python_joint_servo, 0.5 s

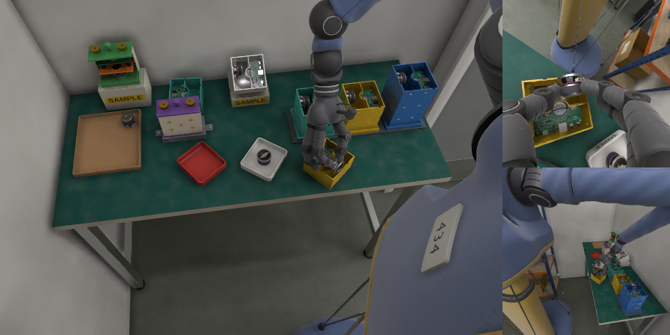R joints 52 94 -101 120 -46 16 53, 260 -467 87, -21 56 -80, 62 71 33, 41, tips 0 -50 176, 15 1 170, -15 27 178. Torso joints 889. Base. Camera 286 126 980, 15 -50 -85, -96 -27 -1
arm.servo_j([0.914, 1.633, -1.769, 2.102, -0.810, 0.277, 0.932])
arm.gripper.move(0.041)
arm.move_thumb(0.000, -0.050, 0.176)
arm.move_index(0.015, 0.001, 0.170)
arm.move_middle(-0.015, 0.027, 0.178)
torso.move(0.889)
base.move(0.000, 0.000, 0.000)

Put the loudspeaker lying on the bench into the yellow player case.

arm.servo_j([0.887, 1.605, -1.786, 2.075, -0.771, 0.265, 0.922])
arm.gripper.move(0.027)
arm.move_thumb(0.000, -0.042, 0.176)
arm.move_index(0.015, -0.008, 0.165)
